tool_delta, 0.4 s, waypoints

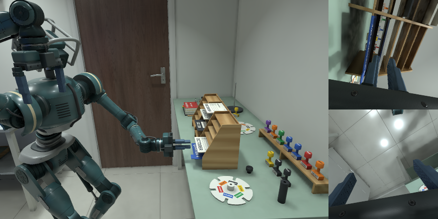R -345 147 590, 0 100 0, 33 0 94, 110. L 95 508 915, 100 -1 -4, -1 -100 1, 17. Base. Camera 594, -1 33 94, 100 4 0

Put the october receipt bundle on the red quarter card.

L499500542 B500500500
